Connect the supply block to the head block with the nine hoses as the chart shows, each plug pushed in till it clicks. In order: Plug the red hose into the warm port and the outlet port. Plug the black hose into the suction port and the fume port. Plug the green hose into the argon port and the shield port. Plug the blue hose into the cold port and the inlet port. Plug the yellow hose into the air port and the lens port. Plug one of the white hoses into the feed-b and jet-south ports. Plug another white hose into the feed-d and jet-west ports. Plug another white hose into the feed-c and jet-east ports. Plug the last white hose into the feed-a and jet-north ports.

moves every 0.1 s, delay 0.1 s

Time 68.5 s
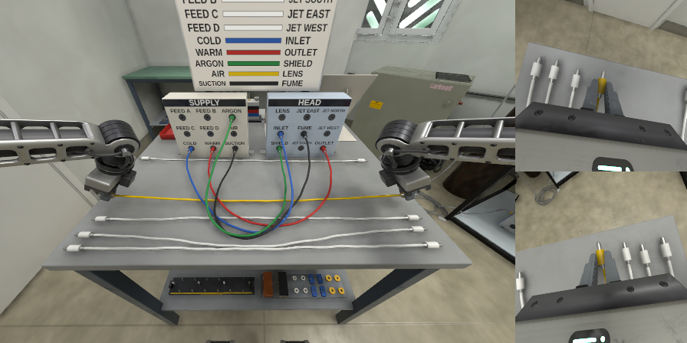C540 R606591334557582501501501400013e615521280 L396591333443582501500499600013e385522279 E500540

R501492445 L499493445
R500489450 L500490449
R498479470499498500500 L502481470500502500500
R495469496499494499500 L505474496501505500500
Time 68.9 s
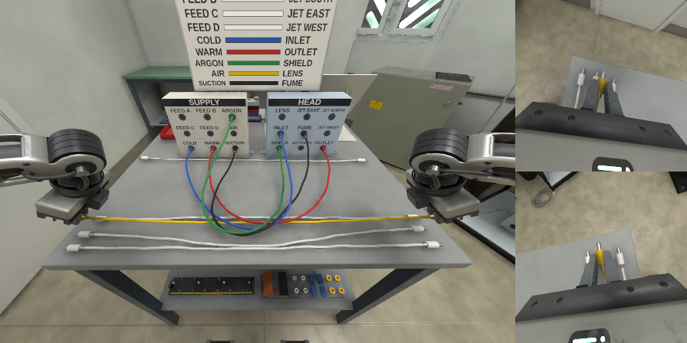C540 R605586312557582501501501400013e625523263 L397586311443582501500499600013e376524263 E500540

R491468521499489499500 L508476521503510500500
R488473537500484500500e489482518 L510483536506515500500
R485477543500481500500e487481520 L512487543507517500500
R484479544500481500500e487483519 L514489544507518499500
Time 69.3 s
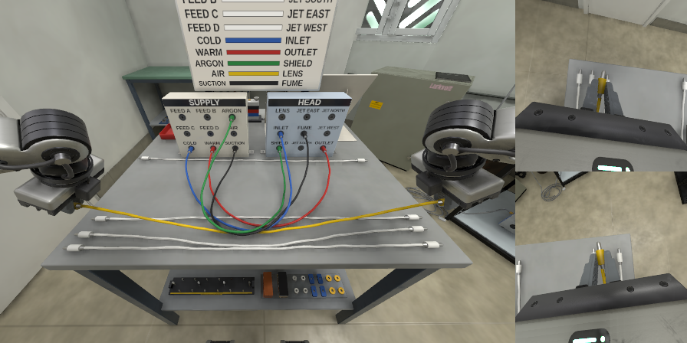C540 R602574318557582509516500401013e623519264 L400577316444582513514494599013e377522263 E500540

R481481543500481500500e486485519 L517491544507518498500
R477481541501481500500 L520491542508518497500
R473482539501481500500 L523492540507519497500
R470483538500480500500 L527493538507519496500
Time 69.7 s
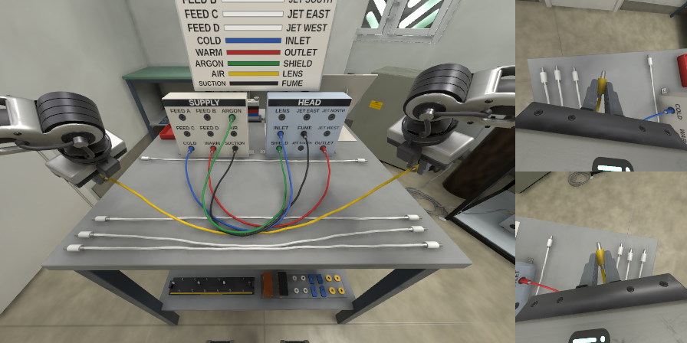C540 R594565336552582524543500410013e617512273 L407572335452581534538484591013e380519268 E500540

R467484536500480500500 L530495536507518496500e508494512
R465485534501481501500 L532495534506518495500
R463488531501481501500 L534495532506519495500
R460490529500481500500 L536496531506519495500
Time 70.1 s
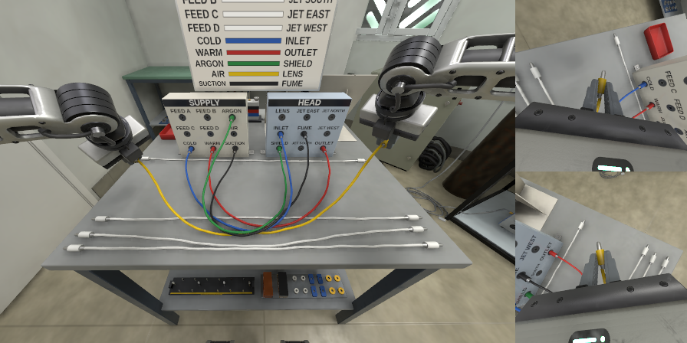C540 R580558351543582538567500426013e609508282 L419570350468579553560474576013e383517274 E500540

R458491528500481500500 L537496529505518494500
R457493527500481500500e477494517 L539496527504518494500
R457496524501481500500e477496516 L540497525504518494500
R455498522501481500500e477499516 L541497523504518493500
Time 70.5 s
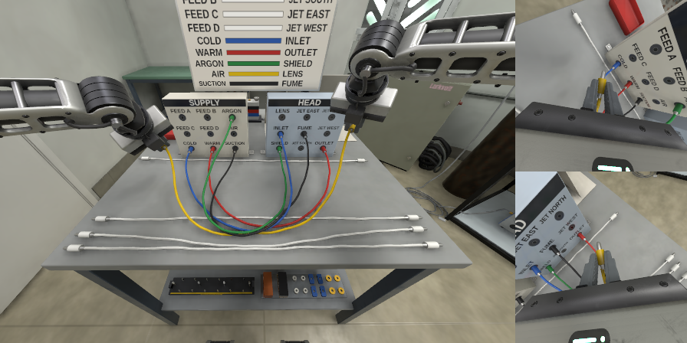C540 R562554364531582548585499447013e599506290 L435568363490576564575464555013e387517280 E500540

R454500521500481501500e477502516 L542498521504518493500
R453502520500481501500 L543498520503518493500
R455504520500481500500 L543500520503518493500e514504516
R457506520500482500500 L542502520502519492500e516505517
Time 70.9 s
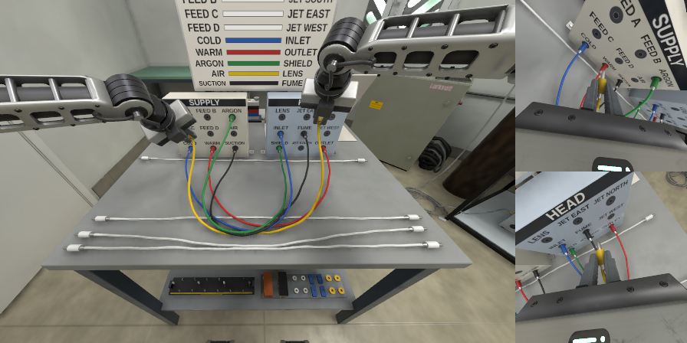C540 R542554373516582555596500473013e589506297 L452567372514573567583454532013e393518286 E500540

R462508520500483500500 L541508520502518492500
R468509520501485501500 L539513520501517493500
R477510518501491501500 L534516519501514494500
R485510516 L527517517501510495500
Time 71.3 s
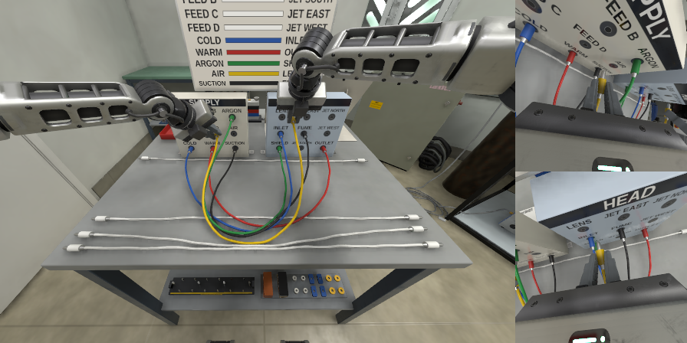C540 R526557381502582557600500498013e579510303 L470570381539568562583445509013e400522294 E500540

R491508512500499500500 L518516512500506497500
R496506508 L511513508
R500503504 L506507504500500500500
hold
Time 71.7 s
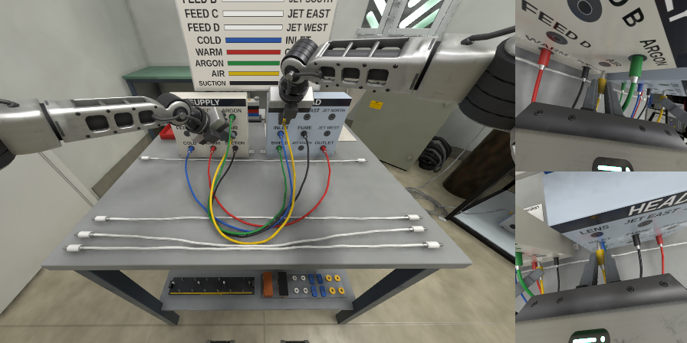C540 R521561387500582557600500501013e574513305 L478576387548566557581441500013e407528300 E500540

hold
hold
R500500500
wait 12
R500500502 L500500502
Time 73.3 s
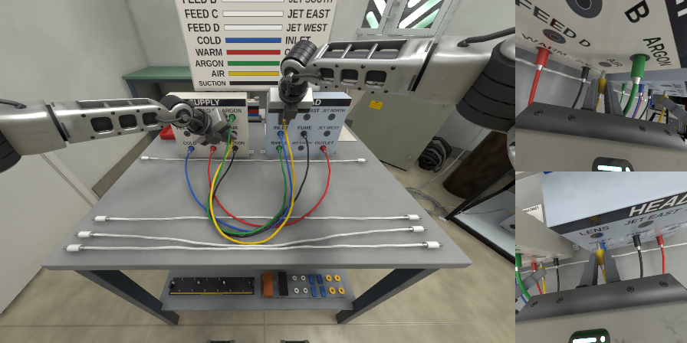C540 R521561387500582557600500501013e574513306 L479577387548566558581441500013e408529300 E500540

R500500505 L500500505
R500500508 L500500508
R500500509 L500500510
R499500511 L500500511
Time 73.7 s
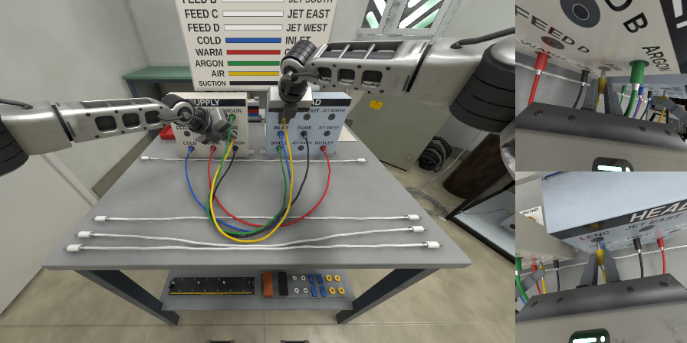C540 R522561390500582557600500501013e572514306 L479577390548566557581441500013e409529301 E500540

R500500513501500500500 L500500513
R500500515 L500500516501499500500
R500500517502500500500 L500500518
R500500514
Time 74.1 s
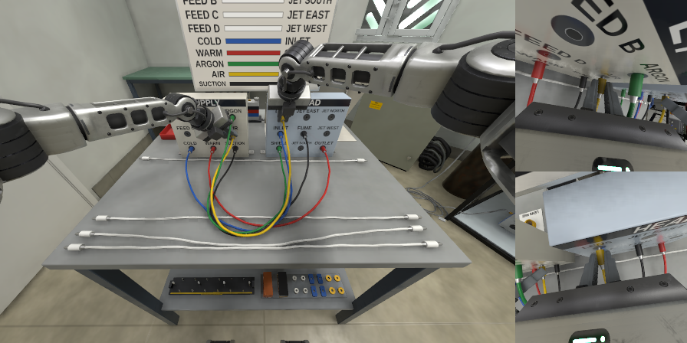C539 R521561394500583556600500501013e568516308 L479577394548567557581441501013e412531304 E500540

hold
L499499509
hold
R500500508 L499499509
R500500503501500500500 L499499504501499500500
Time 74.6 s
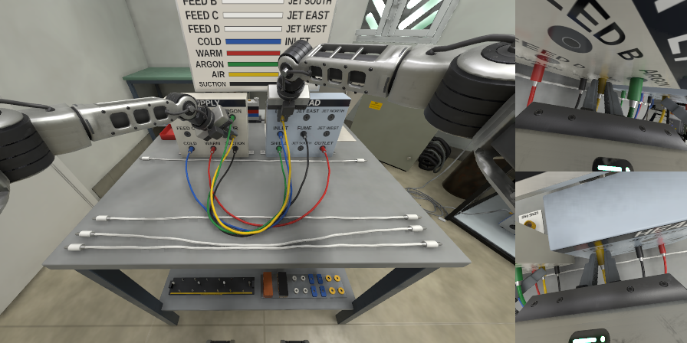C539 R521561395500583557600500500013e566517309 L479577395548567556581442501013e414532305 E500540

R500500498 L499500499500500500500
R500500497500500500500 L499500497
hold
hold
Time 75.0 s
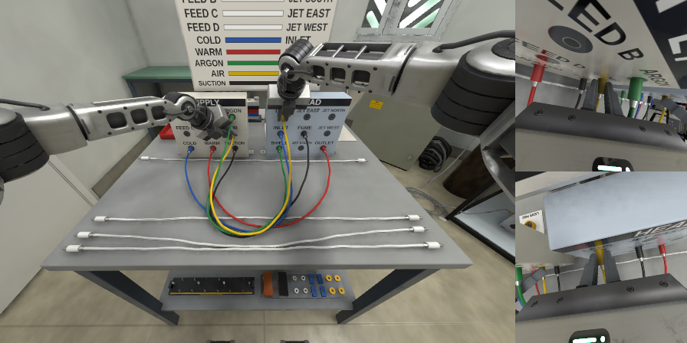C540 R521561394500582557600500501013e568516307 L479577393548567556581441500013e413531303 E500540

R500500498500500500512 L499500498500500500512
hold
hold
hold
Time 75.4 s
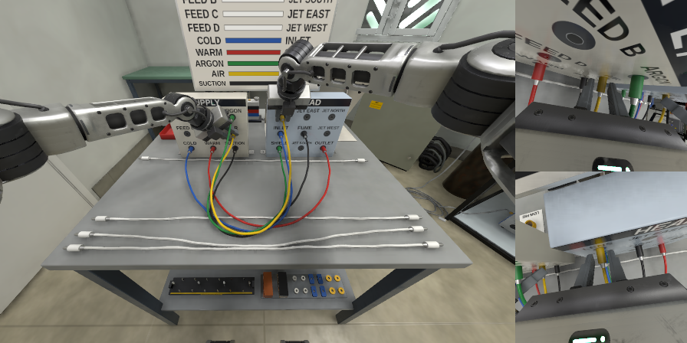C540 R521561394500582557600500501025e568516307 L479577393548567556581441500025e412532303 E500540

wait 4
L501499501
hold
hold
hold
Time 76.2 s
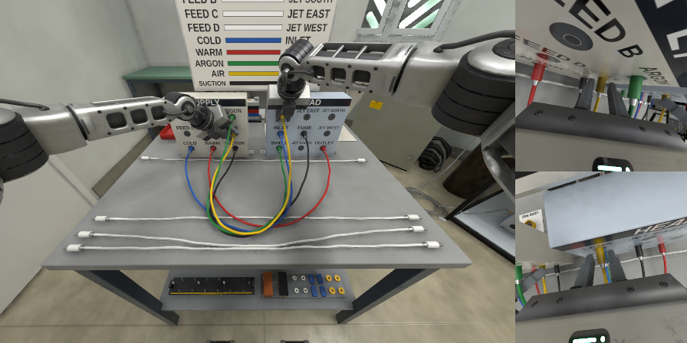C540 R521561393500582557600500500025e568516307 L479577393548567556581441500025e412531303 E500540

R501495492 L494494493
R504490484500501500500 L487487484500498501500
R511485475500505500500 L478481474500492502500e473472481
R517486468500510500500 L472481467499486503500e470469476
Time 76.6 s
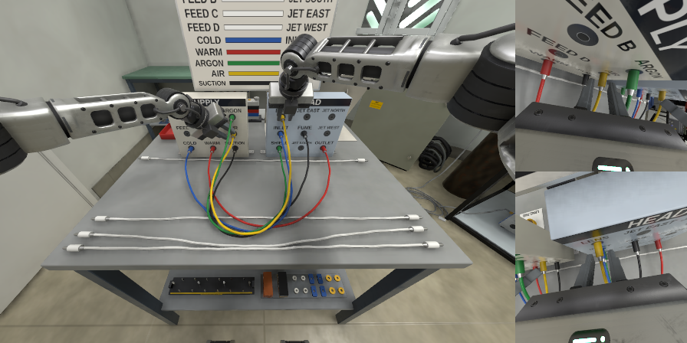C540 R523558389501582557600500499025e571514306 L475573389546567558582442502025e409529301 E500540

R524488465500514500500 L468485464499483504500e472472474
R529491464499516500503 L466490464499482506503e476479475
R534495465499517500500 L466494465498482507500
R537497465499518500500 L465496465497482508500
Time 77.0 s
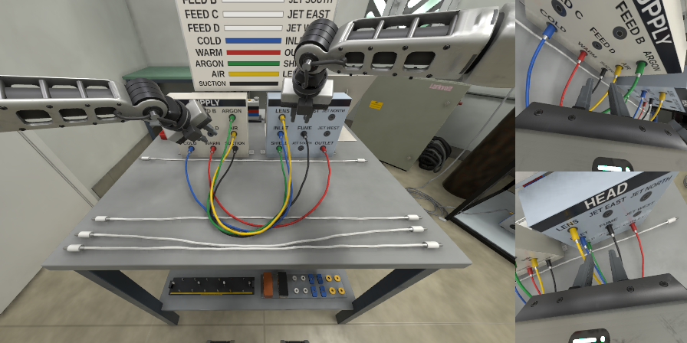C540 R533554374512582556598500479028e582507300 L462567374526570566582448523028e397517290 E500540

R539498465500518500500 L464499465496481508500
R540499465500518500500e526492480 L464502464496481507500
R542501466499519500500 L464503464496482507500
R542503466499519500500 L464504465496482507500
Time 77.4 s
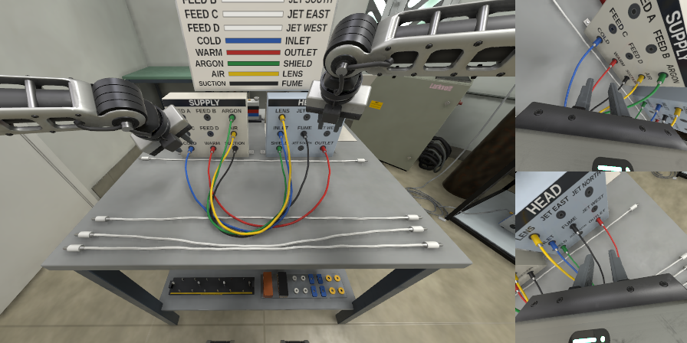C540 R550553359526582551589500454028e594503292 L447567359501575566577457547028e389514281 E500540

R542505465499519499500 L464506465495481507500
R541507465499519499500 L465507465494481506500
R539510465500519500500 L465508464494482506500e491500486
R538512465500519500500 L465509464494482506500e491501486
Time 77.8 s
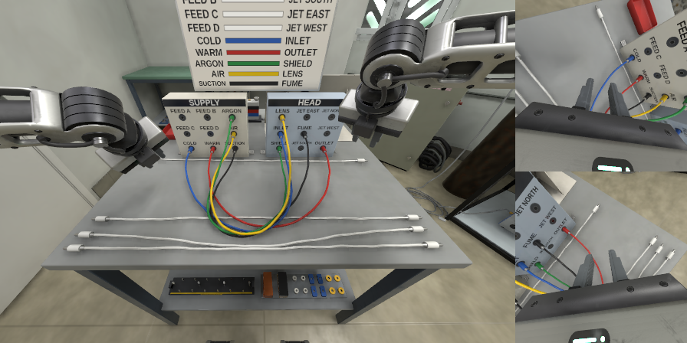C540 R567555345539582542573500432028e605504284 L432569344478578558565467569028e384515275 E500540

R537515464499519500500 L465509464493481505500e492503487
R535519465499519500500 L466511463493481505500
R533524465499519499500 L466514463492481505500
R531527465500519499500 L467515464492482504500
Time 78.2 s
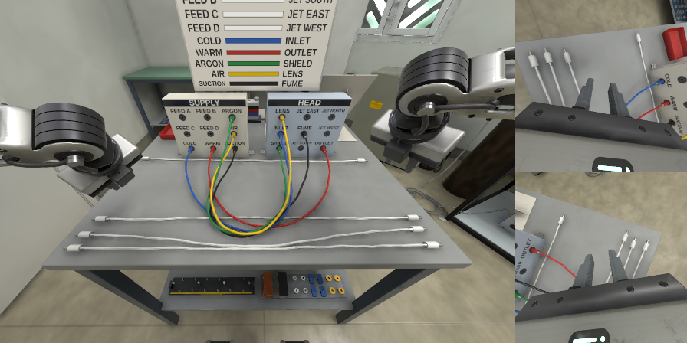C540 R582562329548582530552500415028e615509275 L418573328459580543546478586028e380516268 E500540

R529531465500519500500 L468517464492482503500
R527534465500519500500e514518482 L469519464492482503500
R526538467499519499500 L471523466492482503500
R524539470499519500500 L473525469492482502500
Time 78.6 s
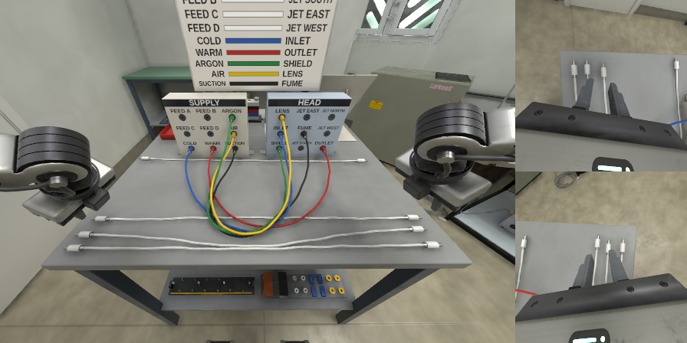C540 R595576315555582515526500404028e622517267 L404581313447582521523490597028e376522261 E500540

R520538476500517500500 L477527475493484501500
R516533483500514500500 L482526483495487501500
R510526491500509500500 L488522491496492501500
R506518496500505500500 L494516496498496500500
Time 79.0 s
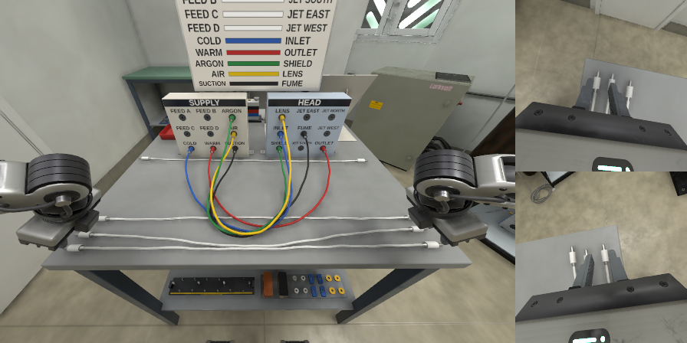C540 R603591305557582502503500400028e626525262 L395592303443582502501499600028e374527257 E500540

R503509499e500507500 L497508498
hold
R500500500 L500500501500500500500
hold
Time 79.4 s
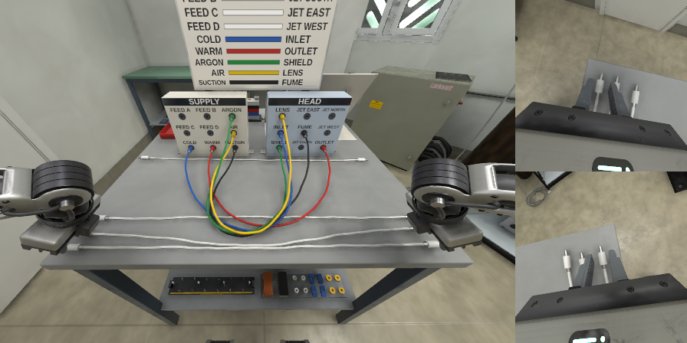C540 R604594305557582501501500400028e626527262 L394594303443582500499500600028e374528257 E500540

hold
R499508500 L500507500
R499514501 L500514500
R500516501 L500516500
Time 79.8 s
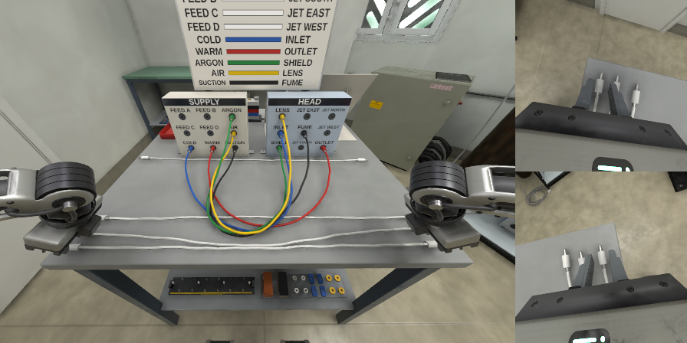C540 R604597305557582501501500400028e626527262 L394596303443582500499500600028e374528258 E500540

R500513500 L500513500e500506503
R500507499e500505501 L500508499e500506501
R500502500
hold
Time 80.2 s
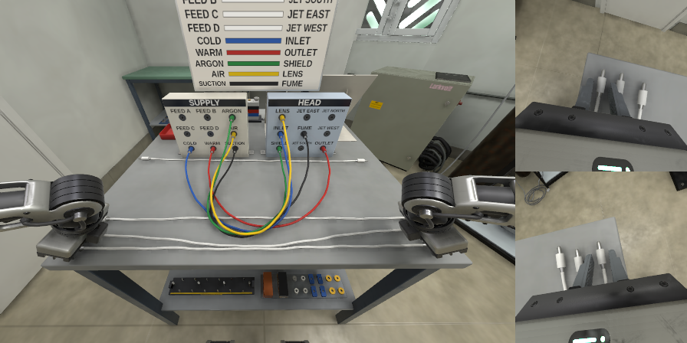C540 R604602305557582501501500400028e625529264 L394602303443582499499500600028e374531259 E500540

hold
R500500500500500500472 L500500501500500500472
hold
L500500500
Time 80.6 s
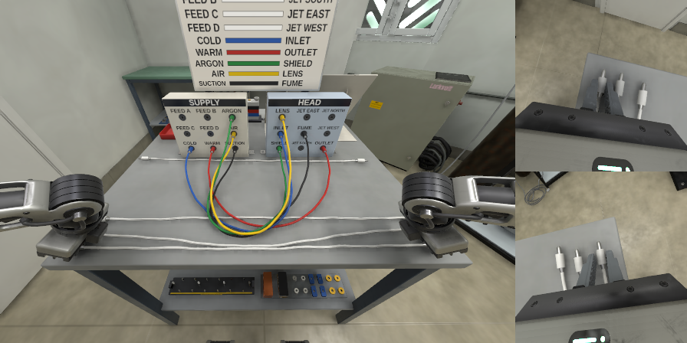C540 R604601305557582501501500400013e625530264 L394602303443582500499500600013e374531259 E500540

hold
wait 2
R500489501 L500488501
R499477502 L501475503
R498466507501497500500 L503463507500503500500
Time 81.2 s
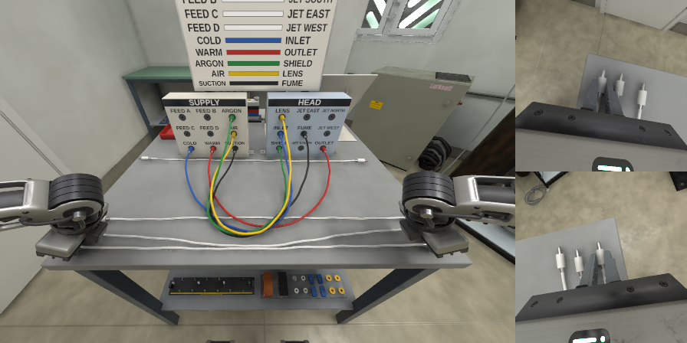C540 R604600305557582501501500400013e625529263 L394600303443582500499500600013e374531259 E500540

R496461513502494500500 L504456513500508500500
R495464521504489500500 L505456520500513500500
R494471527506485500500 L507460527500517501500
R494480533507484501500 L508466534500519501500
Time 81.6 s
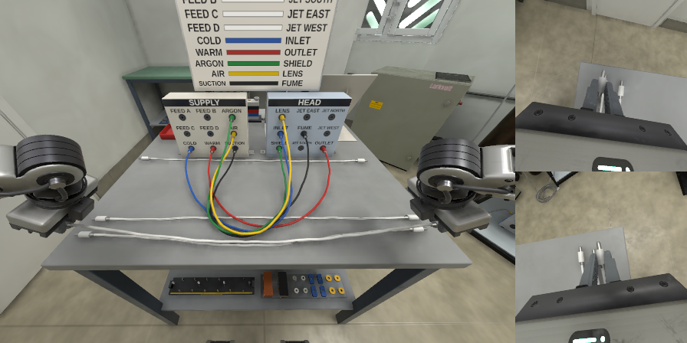C540 R602585311556582509510503401013e626526261 L396583308444582506510500599013e374528257 E500540

R492486537507483502500 L510471538500519500500
R490491539507482502500e497493505 L512475540500519500500e508483515
R487493539507482502500 L514477540500519500500
R485493539507482503500 L518479540500519500500
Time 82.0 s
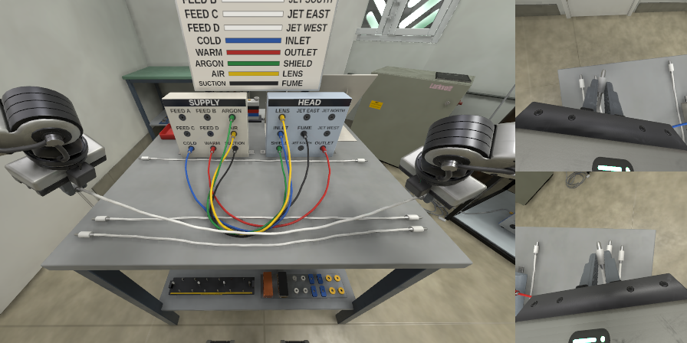C540 R599578325550581530534513407013e625524262 L400570324447582521537500593013e377522263 E500540

R482494538507482504500 L521481539501520500500
R480495538506482504500 L524482538501520500500
R478496536506482505500 L527483536500520500500
R475496535506482505500 L530485535500519500500
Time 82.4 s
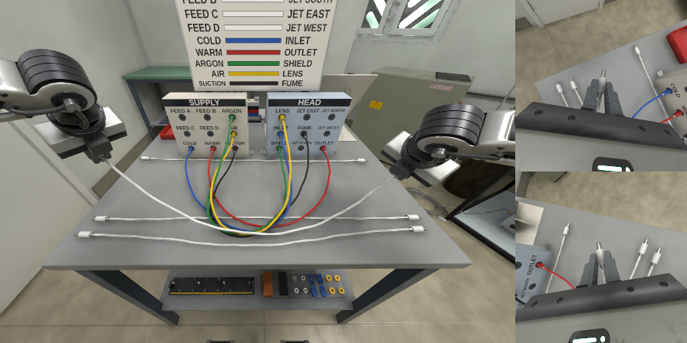C540 R591575342536580549556523421013e624522266 L408561340455582535562500578013e382516271 E500540

R474498533506482505500 L531486534501519500500
R472500532505482506500 L533489534501519500500
R471501531505482506500e493498512 L535492532500519499500e518491519
R470504530504482507500e492499514 L537495530500519499500
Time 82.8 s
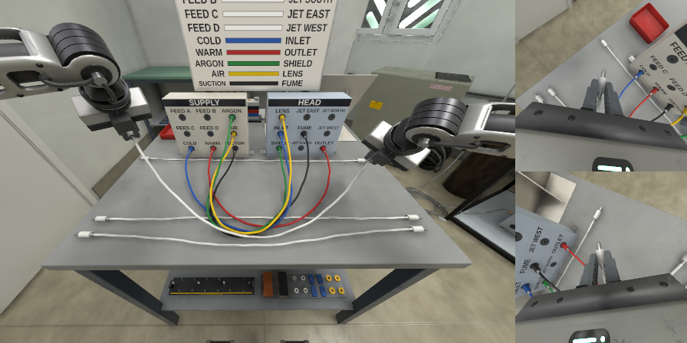C540 R580574356515577562573534440013e621522271 L422555355466582547582500558013e389512279 E500540

R469505529504482507500e491501515 L537497529501519500500
R467508527504482507500 L538500528500519500500
R467510525503481507500 L539502527500519500500
R467512524502481507500 L537504526501518500500
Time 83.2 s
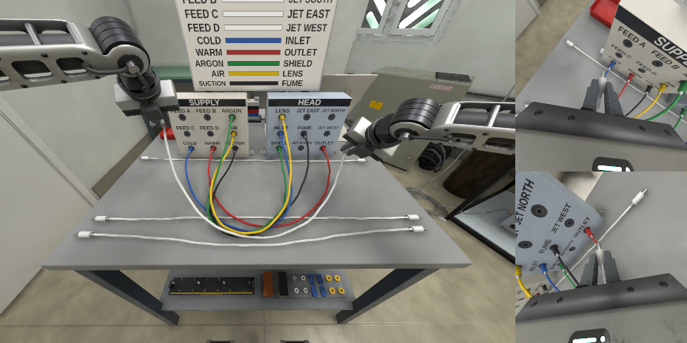C540 R567576369491573567582544463013e617522277 L438554368481582554594500533013e397510288 E500540

R467515524501482508500 L534507524501517500500
R468518523501482508500 L529508523500516499500
R470520522501483507500 L523509522500513499500
R474521519501486506500 L516510520500508500500
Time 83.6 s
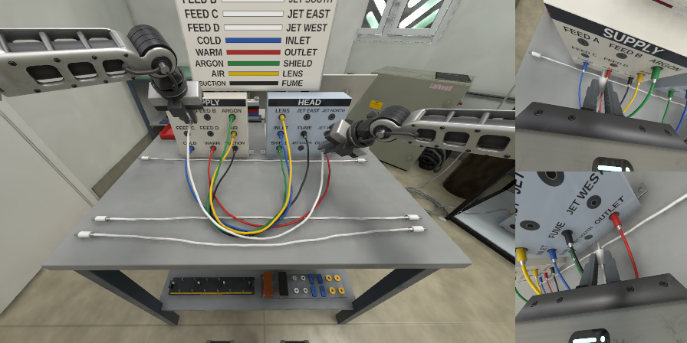C540 R553582379466570563584553487013e611527286 L452556379495582557600500508013e405513295 E500540

R478521516501490505500 L511510517
R484518512 L506508512
R489513508 L502506508
R495506504500500500500
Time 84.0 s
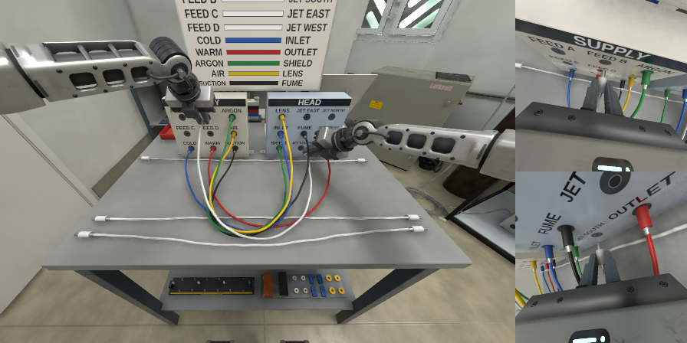C540 R544590386452566557581559500013e604536293 L458561386499582557600500501013e411516300 E500540

L500501501
hold
R500501499
hold
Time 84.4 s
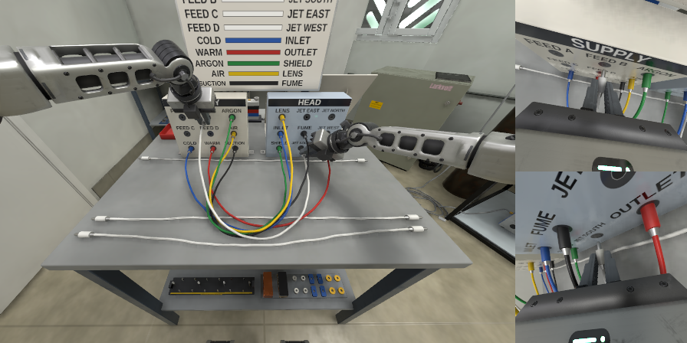C540 R543592387452566557581559500013e602537295 L458561387499582557600500501013e412516300 E500540

R500500500
hold
L499500499
hold
hold
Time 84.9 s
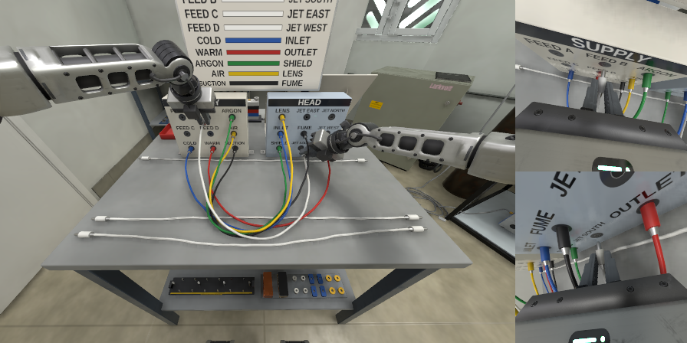C540 R542592387452566557581559500013e602537295 L458561387499582557600500501013e412516300 E500540

hold
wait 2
R500500503 L501500502
R500500506 L501500504
R500500508 L500500506
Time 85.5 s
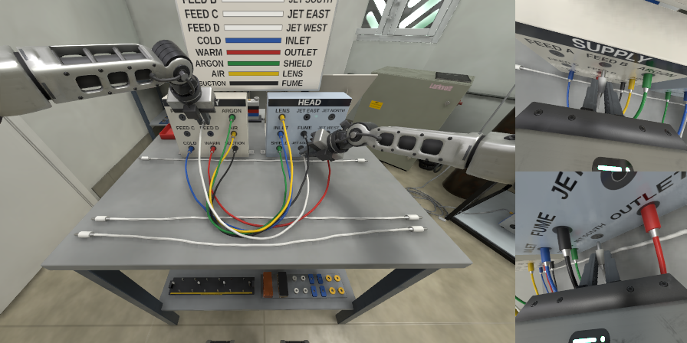C540 R543592388452566557581559500013e602537295 L458561387499582557600500501013e412516300 E500540

R499499509 L499500509
R500500511 L500500511
R500500513 L501500513501500500500
R500500516501500500500 L500500515
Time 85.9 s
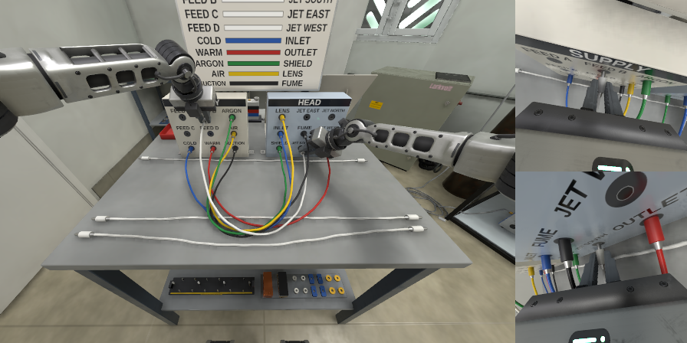C540 R542592392452567557581559500013e599539297 L458561391499583557600500501013e414517302 E500540

R500500517502501500500 L500500517
R500499515 L500500514
hold
L500500509503501500500
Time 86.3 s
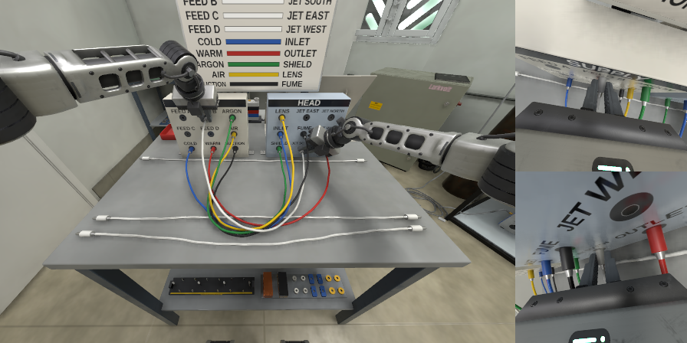C539 R542592395452567556581558500013e596541299 L458562394499583556600500501013e418518304 E500540

hold
L500499509
R500499509 L500499508
R500500504501501500500 L500499503501500500500
R500500498500500500500 L500500498
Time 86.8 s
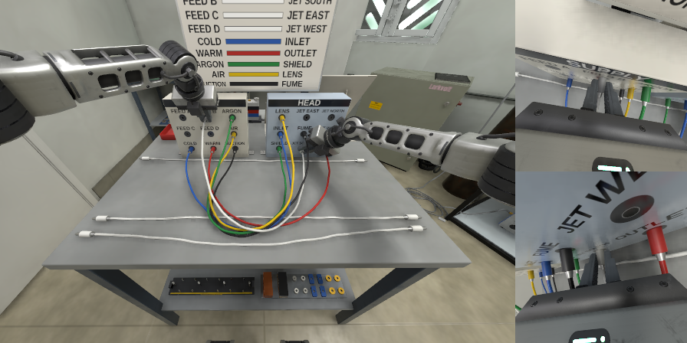C539 R542592395452567556581558500013e596541299 L458562394499583556600501501013e418518304 E500540

R500500497 L500500497500500500500
hold
hold
hold
R500500498500500500512 L500500498500500500512
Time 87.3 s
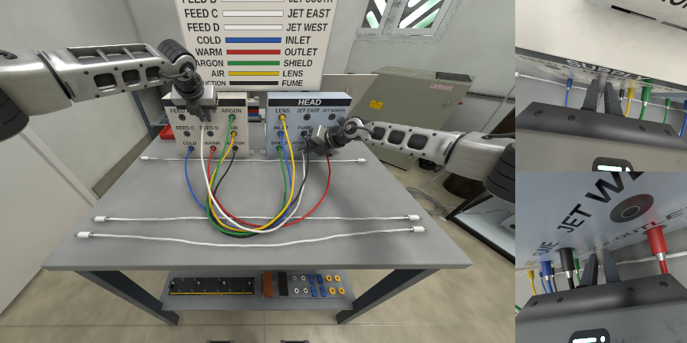C540 R542592394452567556581558500013e597540298 L458562393499582557600501501013e417517303 E500540

hold
hold
hold
hold
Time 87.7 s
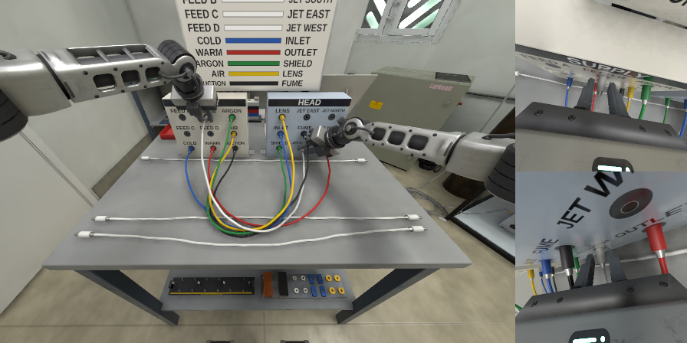C540 R542592394452567557581558500025e597540298 L458562393499582557600501501025e416517303 E500540

hold
R505493493 L499495493
R511485486500501500500e517483489 L498490486
R518480481500507499500 L494486481500497500500
R521481479499514498500 L490486479500494500500
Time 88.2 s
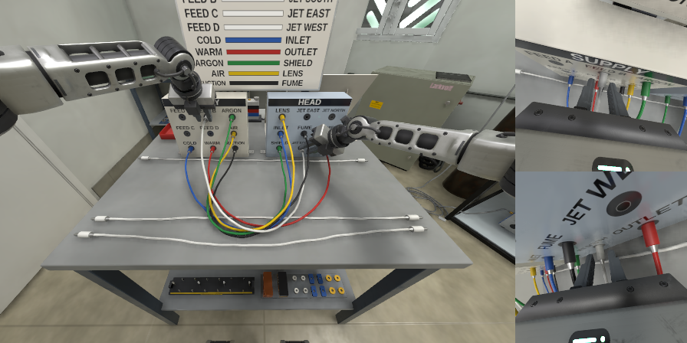C540 R545589391452567557581558500025e601537296 L457560390499582557600501501025e414516301 E500540

R523484479499517496500 L486489479500492500500
R523485480499517493526 L482491480500491500540
R525489482498517492500 L477493482500489500500
R527491483497517492500 L473495483499488500500e485492486
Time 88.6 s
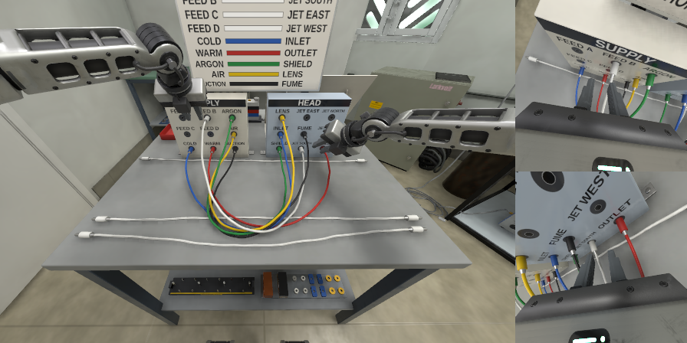C540 R554582382470570565583553481025e608523288 L451555381493582557599500512033e407513296 E500540

R529494484497517492500 L468498483499487500500
R529496485496517492500 L464501484500486500500
R529499486496517492500 L460505486500485500500
R531501488495517492500 L459509488500484500500
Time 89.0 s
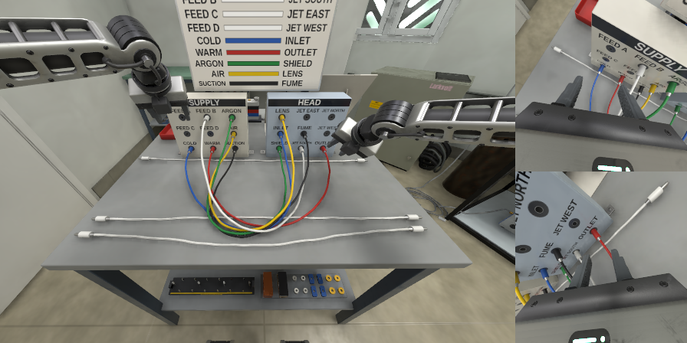C540 R566579375495575566581542459051e611518284 L438554374483582554595500530065e400510290 E500540

R532503490495517493500 L458515490500483500500
R532503493495517493500 L456521492500483500500
R531505495494517494500 L456527495500482500500
R530506498494516494500 L458531498500481500500
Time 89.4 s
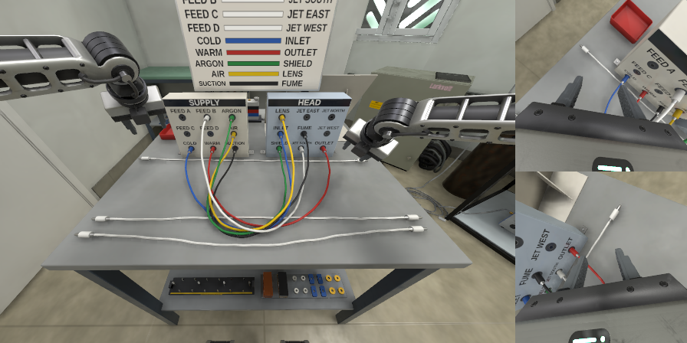C540 R580580370519578559572530437051e611517283 L420560369470582548585500552065e393514285 E500540

R528509502494515494500e493507510 L461535502500481501500
R526511505494514495500 L463537505500481501500
R524513510494515496500 L466538511500482500500
R522515516493516495500 L469537518500482500500
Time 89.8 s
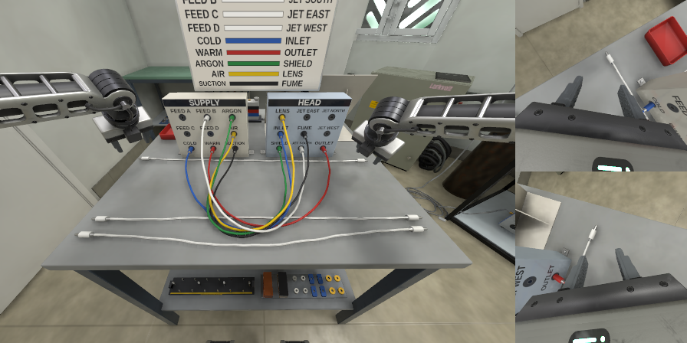C540 R592583371537581546557519420051e608519287 L403574370457582538567500574065e392520286 E500540

R517517521492516496500 L476535524500482500500
R512518524493516496500 L484531528501484500500
R507515523494514497500 L491523527501487500500
R502512520495511498500 L495517524500490500500
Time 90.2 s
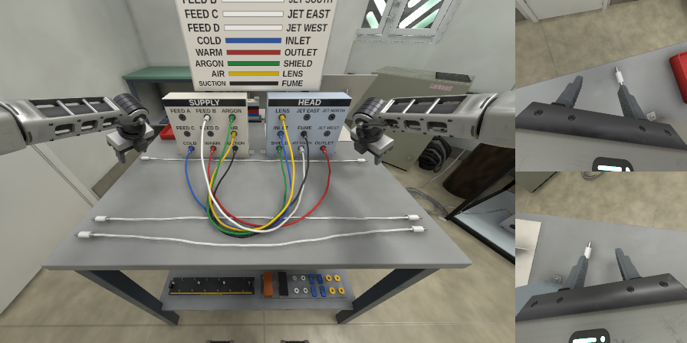C540 R600590379551582526537506407051e594525299 L392589379449582526545500589065e402528297 E500540

R501510516496507498500 L498512520500494500500
R500508512498504499500 L501508516501497500500
R500504507 L501504509
L501501503
